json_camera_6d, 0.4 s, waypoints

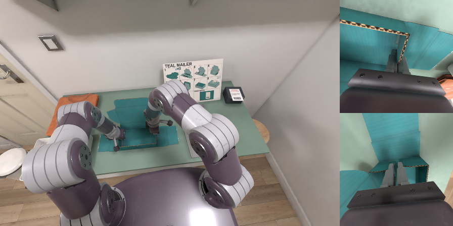R -87 113 865, -1 51 86, 10 86 -51, 12. L -309 159 894, -3 38 92, -99 9 -7, 6. Base. Head -10 54. Camera 839, 0 -58 -81
{"right": {"position": [-0.087, 0.113, 0.865], "rotation": [0.995, -0.079, 0.056, 0.096, 0.857, -0.506], "gripper": 0.012}, "left": {"position": [-0.309, 0.159, 0.894], "rotation": [0.105, 0.921, -0.374, -0.994, 0.085, -0.071], "gripper": 0.006}, "base": [0.000, 0.000, 0.000], "head": [-0.174, 0.950]}

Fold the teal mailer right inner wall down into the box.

{"right": {"position": [-0.086, 0.118, 0.869], "rotation": [0.995, -0.080, 0.054, 0.096, 0.854, -0.511], "gripper": 0.013}, "left": {"position": [-0.308, 0.164, 0.901], "rotation": [0.105, 0.922, -0.373, -0.994, 0.084, -0.073], "gripper": 0.001}, "base": [0.000, 0.000, 0.000], "head": [-0.173, 0.950]}
